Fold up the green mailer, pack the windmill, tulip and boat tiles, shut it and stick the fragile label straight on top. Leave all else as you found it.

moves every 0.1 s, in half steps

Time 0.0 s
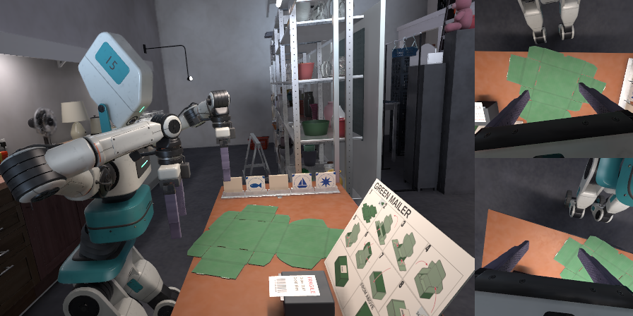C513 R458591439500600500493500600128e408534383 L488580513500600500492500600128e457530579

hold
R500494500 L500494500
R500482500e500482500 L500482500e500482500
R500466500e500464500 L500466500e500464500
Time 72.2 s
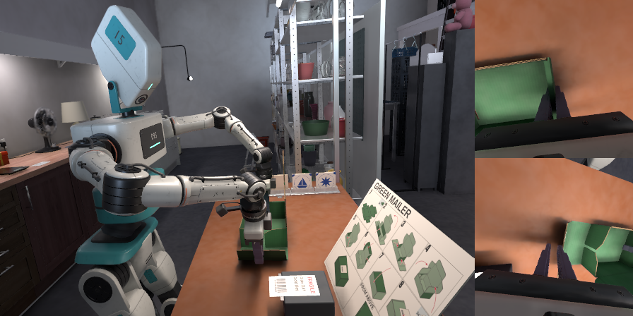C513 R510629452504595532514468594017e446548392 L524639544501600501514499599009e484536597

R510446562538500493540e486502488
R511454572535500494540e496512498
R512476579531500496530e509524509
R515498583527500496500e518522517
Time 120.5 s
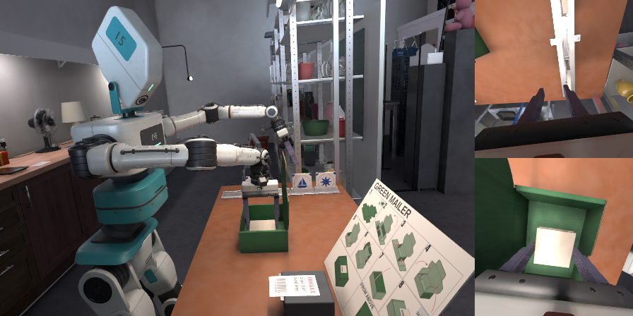C513 R517633510499600500400499509094e476546450 L569598604537592488510509599050e470533622

R501520498 L543528555517496489500
R500514500 L523536526508498493500
R499506502 L510526507
hold
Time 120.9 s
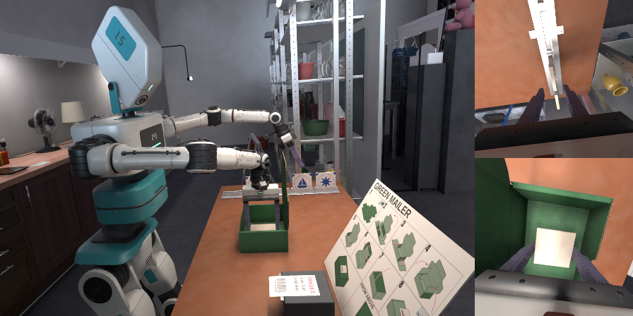C513 R517636509500600499400500509094e476548451 L575604612541591496509500600050e472536620

hold
hold
R500504500500500500512 L499516502
L499532502
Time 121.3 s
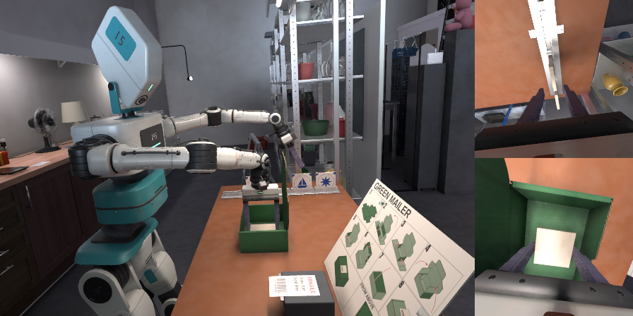C513 R517636509500600499400500509094e476548451 L575606612542591496508500600050e472537620

L501546503
R498502499 L501552503
R500492500 L499554502
R500472500 L500548500501500498460
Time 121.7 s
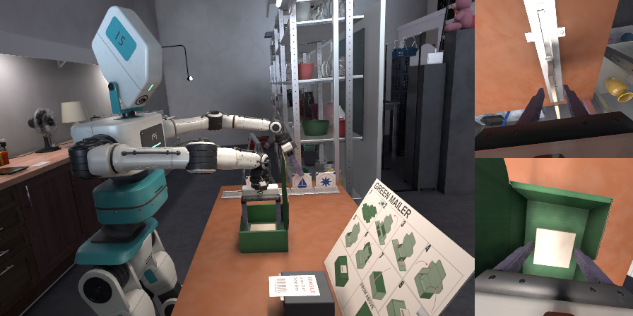C513 R517636509500600499400500508106e476547450 L575615612542591496508500600050e473542619

R499440502 L500536500501500498460
R499416502504500500500e500450484 L500526500500500500460e506504494
R499410506516500500500
R497420510528500499500 L500502500500500500467
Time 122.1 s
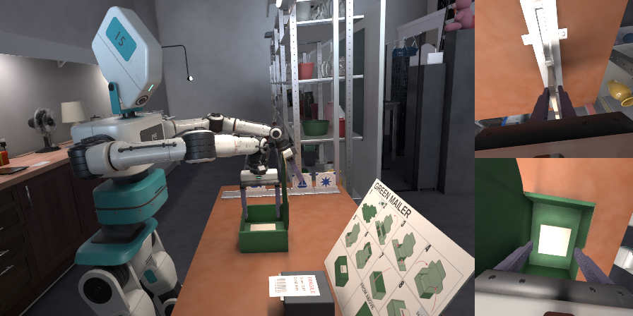C513 R517619510500600505400500508106e476539445 L575623613542591497508500600012e474544618

R498436512533500497500
R499452515538500497508
R498462517538500497500
R496466516538500497500
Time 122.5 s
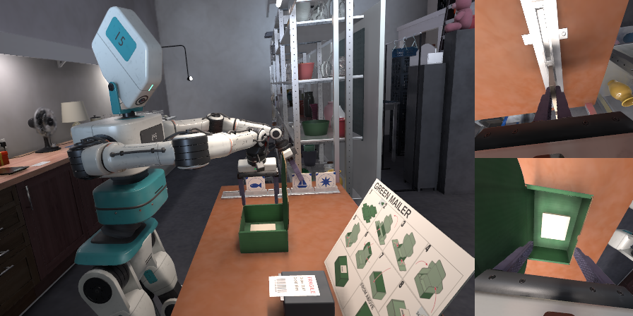C513 R517609513502596528400500509107e472539430 L575623612542591496508500600011e473544619

R496468516538500497500e479522441 L500494500
R497468514539500496500e477522442 L500488500
R497466514539500496500 L502484501
R498466512538500497500 L500484500
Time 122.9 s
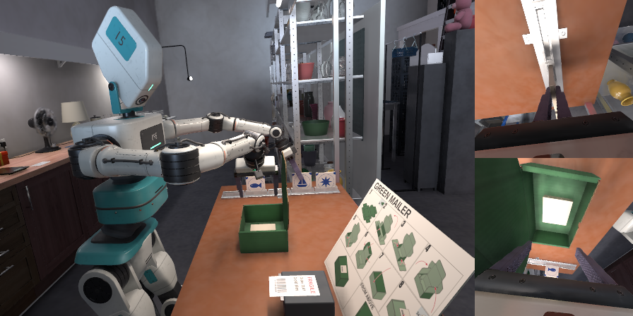C513 R516600516505582557400501509114e467544418 L575621612542591496508500600011e473543619

R499472511530500498500 L500478500
R498480508521500500500 L500470500
R498490504512500499500 L500440500
L495414497
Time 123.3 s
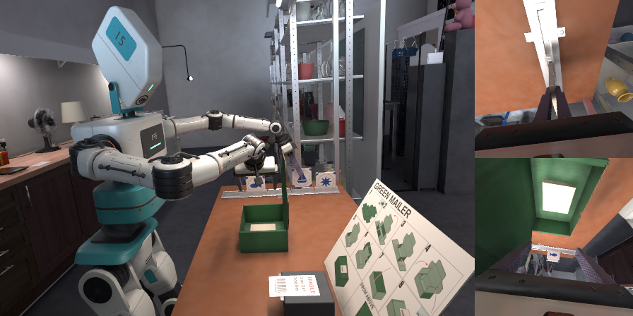C513 R516596518506571570400500509114e464550412 L575614612542591497508500600011e473540620

L480408482497500501500
L460424465493500501500
L440456447488500501500e452472547
L424486434486500501500e449486550
